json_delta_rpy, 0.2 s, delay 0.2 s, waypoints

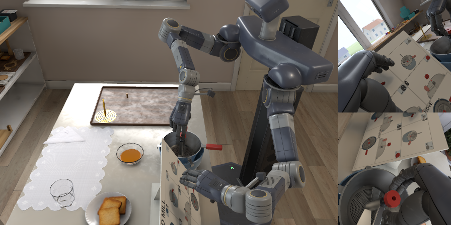R 420 102 182, 0 -2 -100, 57 82 -1, 36, tips 15 22 125, 23 73 125, 6 72 125, -10 41 65, -21 39 59. L 473 408 221, 15 -48 -87, -51 71 -48, 96, tips 15 12 123, 21 -106 124, 4 -106 125, -13 -107 122, -28 -104 102. Base. Camera 771 953 992, -25 -75 -61, -95 31 2

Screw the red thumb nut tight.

{"right": {"position": {"x": 2.4, "y": 1.3, "z": 0.8}, "rotation": {"roll": 0.3, "pitch": -0.1, "yaw": 33.1}, "thumb": {"thumb_x": 1.4, "thumb_y": -0.1, "thumb_z": 0.0}, "index": {"index_x": 0.0, "index_y": -0.3, "index_z": -0.4}, "middle": {"middle_x": 0.0, "middle_y": 0.3, "middle_z": 0.0}, "ring": {"ring_x": 0.0, "ring_y": -1.0, "ring_z": 1.1}, "little": {"little_x": 0.3, "little_y": 0.1, "little_z": 0.3}}, "left": {"position": {"x": -0.4, "y": -0.1, "z": 0.2}}, "base": {"forward": -0.3, "left": -0.1, "turn_left": 0.0}}
